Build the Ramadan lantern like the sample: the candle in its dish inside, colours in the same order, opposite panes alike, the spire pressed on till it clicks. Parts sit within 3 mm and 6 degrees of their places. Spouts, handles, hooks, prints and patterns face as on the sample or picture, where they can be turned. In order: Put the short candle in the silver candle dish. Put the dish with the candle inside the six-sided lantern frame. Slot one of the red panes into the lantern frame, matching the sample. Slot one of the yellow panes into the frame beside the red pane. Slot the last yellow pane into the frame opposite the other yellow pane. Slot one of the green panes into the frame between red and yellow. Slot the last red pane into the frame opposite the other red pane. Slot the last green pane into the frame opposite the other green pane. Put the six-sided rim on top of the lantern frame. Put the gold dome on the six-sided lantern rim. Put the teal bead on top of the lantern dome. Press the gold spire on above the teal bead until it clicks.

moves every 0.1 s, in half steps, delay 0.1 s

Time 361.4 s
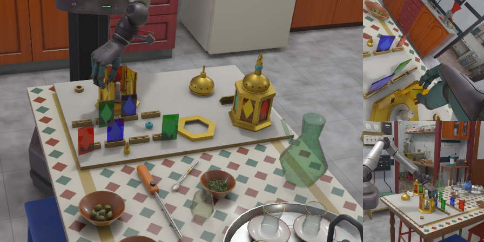C534 R452734645492600495430490429016t515531624i524563625m507562626r490541562l478540557e483628736

R502430498500490500500r500500502
R512424490500482498500r500500502l501500501
R529426477500474498500
R550434463498466498500r500499501
R569444451498458500500l500499501
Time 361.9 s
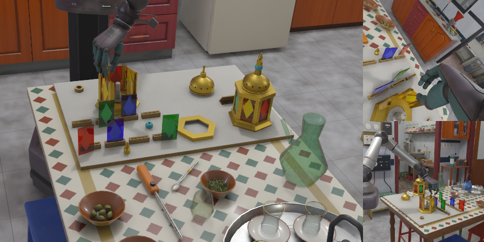C534 R455720642493600494438491422017t515531624i524563625m507562626r490541565l478540559e477619740

R581456443498454500500
R586470438498454500500
R589482435498454498500l501500500
R591494435500454498500
R591504435500454498500
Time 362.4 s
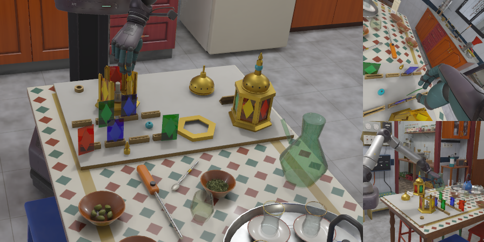C534 R473713630495600492467491406017t515531624i524563625m507562626r490540566l479539560e471615736

R591514435498454498500
R589526437498454498500
R586536438498454498500
R582548441498454498500
R576558446498454498500
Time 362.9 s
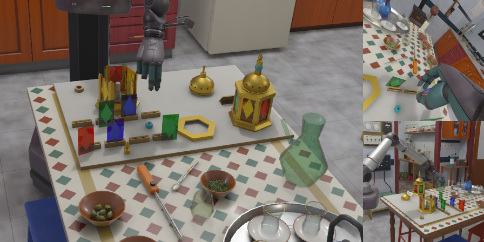C534 R493718616499600491500491400017t515531624i524563625m507562626r490540566l479539560e466621722

R562558456498460498500
R546550467498468498500
R527534479498478498500
R512520492
R504506499
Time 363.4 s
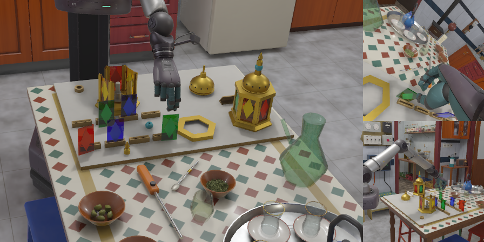C534 R504728607502600490524490403017t515531624i524563625m507562626r490540566l479539560e461633708

hold
hold
hold
R498512502
R498526502500498498500
R498542502
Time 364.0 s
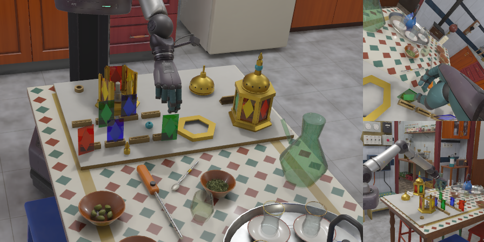C534 R504730607502599490525490404017t515531624i524563625m507562626r490540566l479539560e460634706

R498550502
R499548504500500500500
R499538504t500505500i500496500m500494500
R500524502
R498514502i500495500m500494499
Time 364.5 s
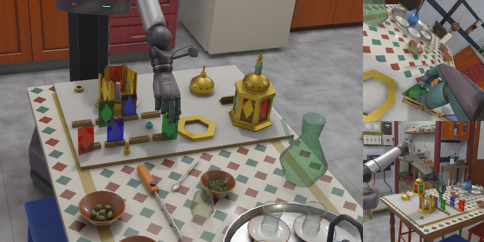C534 R505739607503600491526490404012t515533624i524561625m507559626r490540566l479539560e462639704

Rt500504500i500495500m500494499
Rt500504500i500495500m500494500
Rt500504500i500495500
Rt500499500i499495500m499500500
Rt500505498i499499499m499497498
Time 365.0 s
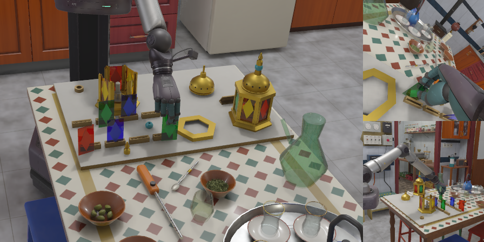C534 R505740607503600490526490404001t515537625i524554626m507553626r490540566l479539560e463641704

Rt501511496i499497498m499495497r500500497l500500498
Rt501516494i499496497m500493496l501500497
R498496502t501514495r500500497
R498488502i498494498r500500497l501501497
R498480502t501512496
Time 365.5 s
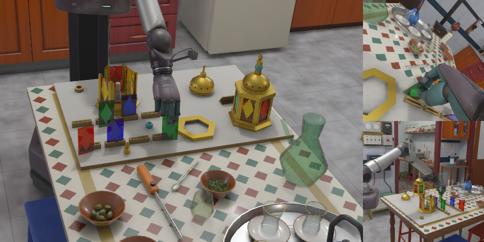C534 R504741607503600491526490404000t516539624i524553625m507552625r490540563l479539557e463641704

R498468502r500500497l500500498
R498460502r500501497l500500498
R498458502
R498462502r500501497l500501498
R500476502
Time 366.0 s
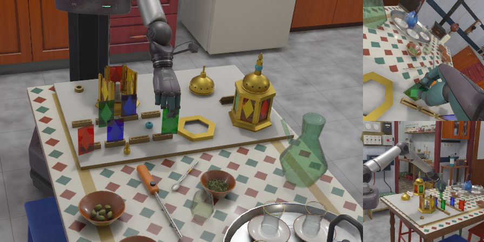C534 R504734607503600490526490404000t516539624i523553625m507552625r490541559l479540553e461637705

R500486502
Rt500513496i499495498r500501499l500501499
hold
hold
R490478508500492500500t500512495r500501499l500501499
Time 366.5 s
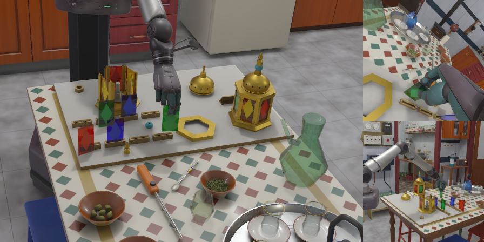C534 R505732607503600491526490404000t515539624i523554625m507552625r490542557l478541551e460635706

R483456515500484500500
R468426526500472500500
R457406538500464500500
R445394550500456500500
R437392558500452500500
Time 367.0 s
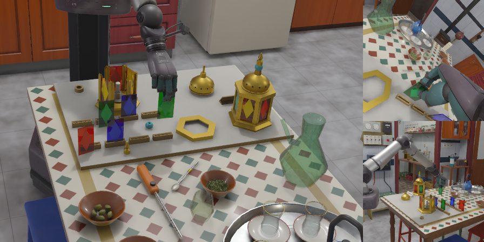C534 R499720612504600491541490409000t515539624i523554625m507552625r490543556l478542551e449626705

R425400568500450500500
R417412575502450500500
R409430583502450500500
R404446588502450498500e326494532
R399466592502450498500e332510535
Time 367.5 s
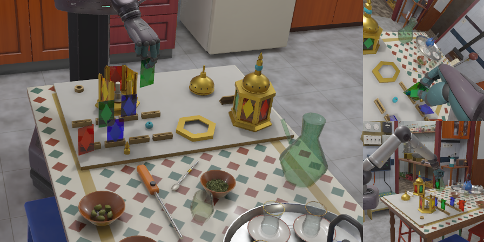C534 R483702626506600493570491429000t515539624i523554625m507552625r490543556l478542551e414614709

R397482593502450498500e339522538
R397500595500450500500e349534540
R397512593500452500500
R401528592502452498500
R407536585502454498500
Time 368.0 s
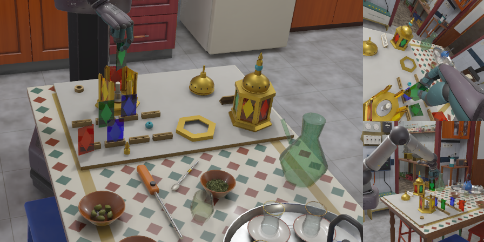C534 R462701645507600495590491457000t515539624i523554625m507552625r490543556l478542551e381617718

R424538572502460498500
R442534553502470500500
R466530534502482500500
R484524517502490500500
R494516507
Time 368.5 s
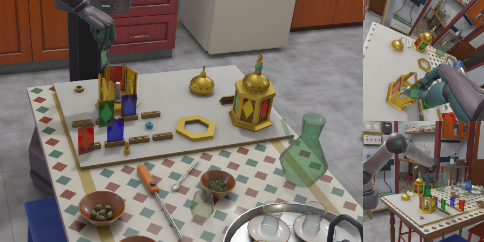C534 R449708657508600498597491479000t515539624i523554625m507552625r490543556l478542551e364627724

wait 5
R502500502
hold
hold
R502498502
hold
Rt499512496i500495498m499493497
